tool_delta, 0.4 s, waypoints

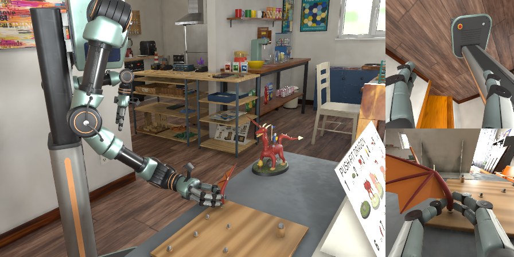R 68 493 869, 86 11 -50, -50 -7 -86, 7, tips 0 -12 145, 12 11 147, -12 12 147. L -366 407 1445, -21 97 -10, 25 -5 -97, 126, tips 0 75 145, 12 -74 147, -12 -74 147. Base. Camera 1323, -1 29 96, 100 3 0

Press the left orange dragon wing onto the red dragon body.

R510500497500499500493t500519491i500484493m500483493 L500500500i500500500m500500500 B500500500
